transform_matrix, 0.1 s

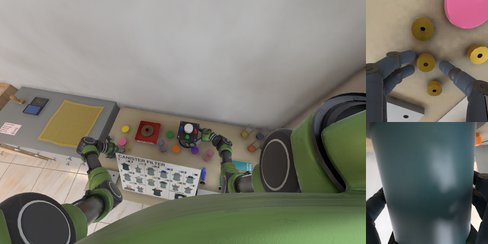R 442 -139 75, 33 92 -21, -94 33 0, 99, tips 0 -57 145, 12 60 146, -12 59 147. L 447 332 19, 0 -1 -100, 0 -100 1, 34, tips 0 26 145, 12 -25 146, -12 -25 146. Base. Head -14 63. Camera 91 -13 985, 44 -11 -89, -25 -97 0
right matrix: -0.068 -0.943 0.327 0.442 -0.203 0.334 0.920 -0.139 -0.977 -0.004 -0.214 0.075; gripper: 0.099; thumb: 0.000 -0.057 0.145; index: 0.012 0.060 0.146; middle: -0.012 0.059 0.147
left matrix: 1.000 -0.004 0.002 0.447 -0.004 -1.000 -0.005 0.332 0.002 0.005 -1.000 0.019; gripper: 0.034; thumb: 0.000 0.026 0.145; index: 0.012 -0.025 0.146; middle: -0.012 -0.025 0.146
base: 0.000 0.000 0.000
head: -0.250 1.097

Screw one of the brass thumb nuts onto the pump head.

right matrix: -0.074 -0.941 0.330 0.439 -0.213 0.338 0.917 -0.140 -0.974 -0.003 -0.225 0.065; gripper: 0.084; thumb: 0.000 -0.014 0.141; index: 0.012 0.022 0.145; middle: -0.012 0.021 0.145
left matrix: 1.000 -0.004 0.002 0.449 -0.004 -1.000 -0.004 0.332 0.002 0.004 -1.000 0.018; gripper: 0.031; thumb: 0.000 0.023 0.145; index: 0.012 -0.021 0.146; middle: -0.012 -0.021 0.146
head: -0.249 1.097
